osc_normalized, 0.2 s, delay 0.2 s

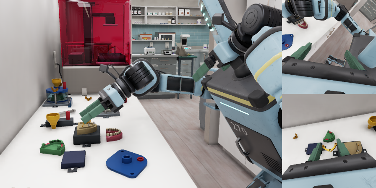R 702 3 101, 83 2 -56, 1 -100 -1, 49. L 348 119 241, 15 -77 -62, -92 -34 19, 110. Base. Camera 750 818 334, -26 -94 -20, -96 27 0

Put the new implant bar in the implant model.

[-0.033, -0.131, -0.038, 0.001, -0.009, -0.063, 0.29, 0.000, 0.000, 0.000, 0.000, 0.000, 0.000, -1.00, 0.000, 0.000, 0.000]
